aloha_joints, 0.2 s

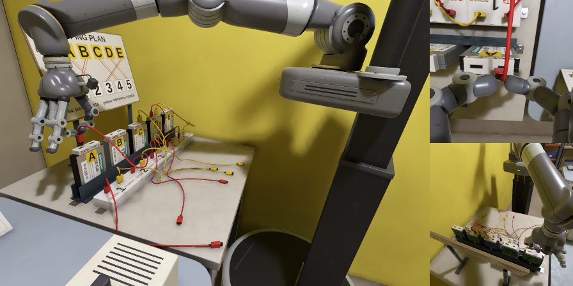R joints -36 79 24 33 -49 92 -88, 591 514 211, -12 -4 -99, -34 94 0, 7, tips 0 -17 158, 30 103 174, 0 14 162, -30 100 175. Torso joints 863. Base. Camera -53 755 454, 52 -76 -39, -80 -59 8
[-0.635, 1.375, 0.416, 0.569, -0.848, 1.613, -1.545, 0.05, 0.000, -0.017, 0.158, 0.030, 0.103, 0.174, 0.000, 0.014, 0.162, -0.030, 0.100, 0.175, 0.863, 0.000, 0.000, 0.000]

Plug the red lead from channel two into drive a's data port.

[-0.635, 1.375, 0.416, 0.569, -0.848, 1.613, -1.545, 0.00, 0.000, -0.004, 0.150, 0.030, 0.108, 0.170, 0.000, -0.005, 0.150, -0.030, 0.100, 0.175, 0.863, 0.000, 0.000, 0.000]
